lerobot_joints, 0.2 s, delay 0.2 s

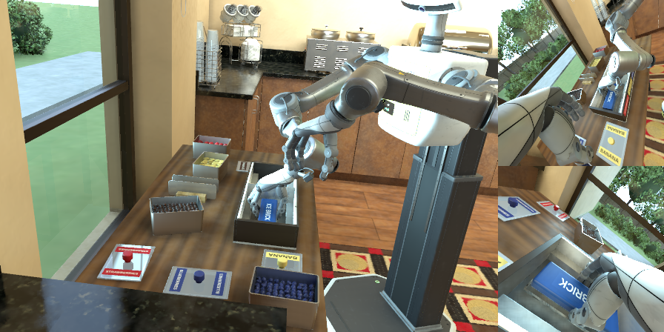R joints 65 11 -87 94 31 -99 119, 580 102 50, 0 -1 -100, 94 -34 0, 48, tips 13 18 134, 25 82 135, 7 82 135, -11 82 131. L joints 46 85 -34 113 109 -64 -23, 577 363 302, 0 0 -100, -50 86 0, 57, tips 13 -14 134, 25 -87 136, 7 -87 135, -11 -88 131. Torso joints 722. Base. Camera 971 1208 660, -26 -89 -37, -97 25 7
{"right_j1.pos": 65.4, "right_j2.pos": 11.2, "right_j3.pos": -86.7, "right_j4.pos": 94.4, "right_j5.pos": 31.1, "right_j6.pos": -98.7, "right_j7.pos": 118.5, "right_grip.pos": 46, "right_thumb_x.pos": 13.3, "right_thumb_y.pos": 18.2, "right_thumb_z.pos": 133.9, "right_index_x.pos": 25.0, "right_index_y.pos": 81.6, "right_index_z.pos": 135.4, "right_middle_x.pos": 6.8, "right_middle_y.pos": 82.3, "right_middle_z.pos": 135.2, "right_ring_x.pos": -10.9, "right_ring_y.pos": 82.5, "right_ring_z.pos": 131.3, "left_j1.pos": 46.5, "left_j2.pos": 85.5, "left_j3.pos": -33.9, "left_j4.pos": 113.2, "left_j5.pos": 109.2, "left_j6.pos": -63.9, "left_j7.pos": -22.7, "left_grip.pos": 55, "left_thumb_x.pos": 12.6, "left_thumb_y.pos": -14.1, "left_thumb_z.pos": 133.7, "left_index_x.pos": 24.9, "left_index_y.pos": -87.2, "left_index_z.pos": 135.6, "left_middle_x.pos": 6.7, "left_middle_y.pos": -87.2, "left_middle_z.pos": 135.4, "left_ring_x.pos": -10.9, "left_ring_y.pos": -88.4, "left_ring_z.pos": 131.3, "t1.pos": 721.6, "forward.pos": 0.0, "left.pos": 0.0, "turn_left.pos": 0.0}

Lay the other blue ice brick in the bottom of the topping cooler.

{"right_j1.pos": 64.3, "right_j2.pos": 10.7, "right_j3.pos": -88.0, "right_j4.pos": 92.6, "right_j5.pos": 29.8, "right_j6.pos": -96.8, "right_j7.pos": 118.9, "right_grip.pos": 32, "right_thumb_x.pos": 15.3, "right_thumb_y.pos": 63.2, "right_thumb_z.pos": 117.9, "right_index_x.pos": 22.8, "right_index_y.pos": 55.0, "right_index_z.pos": 128.4, "right_middle_x.pos": 5.8, "right_middle_y.pos": 68.7, "right_middle_z.pos": 131.8, "right_ring_x.pos": -10.5, "right_ring_y.pos": 74.4, "right_ring_z.pos": 129.4, "left_j1.pos": 46.4, "left_j2.pos": 85.5, "left_j3.pos": -33.9, "left_j4.pos": 113.2, "left_j5.pos": 109.2, "left_j6.pos": -63.8, "left_j7.pos": -22.7, "left_grip.pos": 55, "left_thumb_x.pos": 12.2, "left_thumb_y.pos": -14.4, "left_thumb_z.pos": 133.7, "left_index_x.pos": 24.9, "left_index_y.pos": -86.8, "left_index_z.pos": 135.6, "left_middle_x.pos": 6.7, "left_middle_y.pos": -87.0, "left_middle_z.pos": 135.4, "left_ring_x.pos": -10.9, "left_ring_y.pos": -88.3, "left_ring_z.pos": 131.3, "t1.pos": 722.3, "forward.pos": 0.0, "left.pos": 0.1, "turn_left.pos": 0.0}
